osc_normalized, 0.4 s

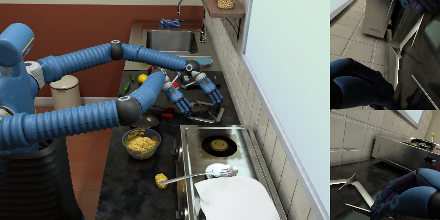R 843 178 27, 57 -11 -81, 23 -93 28, 0, tips 14 36 144, 24 45 141, 6 50 143, -11 51 139. L 993 245 23, 54 -11 -83, -25 92 -29, 0, tips 14 -35 144, 23 -48 142, 6 -49 142, -10 -42 138. Camera 678 -1351 989, 2 85 -53, 100 -2 2

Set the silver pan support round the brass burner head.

[-0.001, -0.009, 0.022, 0.000, 0.000, 0.000, 1.00, 0.000, 0.000, 0.000, 0.000, 0.000, 0.000, 0.000, 0.000, 0.000, 0.000, 0.000, 0.000, 0.004, -0.010, 0.027, 0.000, 0.000, 0.000, 1.00, 0.000, 0.000, 0.000, 0.000, 0.000, 0.000, 0.000, 0.000, 0.000, 0.000, 0.000, 0.000]
